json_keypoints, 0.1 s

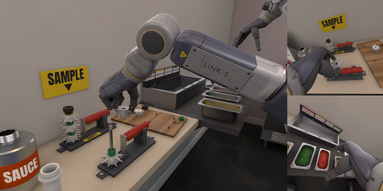R 485 -94 1098, 0 0 -100, 100 0 0, 96, tips 15 -12 123, 21 106 124, 4 106 125, -13 107 122, -28 104 102. L 457 627 951, 21 -31 -93, -83 -56 0, 15, tips 15 -27 124, 15 -69 125, 7 -45 63, -11 -43 56, -22 -42 51. Base. Camera 60 867 1133, 75 -58 -30, -61 -79 2
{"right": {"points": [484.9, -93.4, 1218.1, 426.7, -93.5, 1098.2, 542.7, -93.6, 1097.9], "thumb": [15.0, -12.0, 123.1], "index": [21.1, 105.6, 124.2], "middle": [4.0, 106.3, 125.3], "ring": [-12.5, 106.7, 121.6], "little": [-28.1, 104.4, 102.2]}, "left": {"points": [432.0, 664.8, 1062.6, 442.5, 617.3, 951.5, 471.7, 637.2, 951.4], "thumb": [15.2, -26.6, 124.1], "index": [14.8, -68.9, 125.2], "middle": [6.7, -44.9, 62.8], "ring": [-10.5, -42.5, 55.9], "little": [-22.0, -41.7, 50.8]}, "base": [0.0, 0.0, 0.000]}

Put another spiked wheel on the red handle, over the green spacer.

{"right": {"points": [484.8, -93.3, 1218.1, 426.7, -93.6, 1098.2, 542.7, -93.6, 1098.0], "thumb": [14.9, -12.0, 123.1]}, "left": {"points": [414.9, 699.2, 1067.6, 433.8, 657.7, 956.2, 449.7, 670.3, 956.0], "thumb": [15.8, -37.5, 121.3], "index": [16.6, -58.1, 122.1], "middle": [6.7, -44.9, 62.7], "ring": [-10.7, -42.7, 55.6], "little": [-21.6, -41.7, 50.7]}, "base": [-0.1, 0.2, 0.000]}
